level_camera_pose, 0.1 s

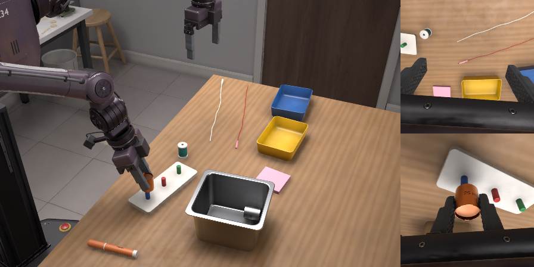R -147 769 880, 34 94 -3, 9 0 100, 32. L 2 553 1189, 0 100 0, 58 0 82, 110. Camera 842, -1 58 81, 100 1 0
R463692470534594497509500600032 L500638547500600500558500582110

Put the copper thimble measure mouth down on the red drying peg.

R466690473534594497509500600000 L501638547500600500558500582110
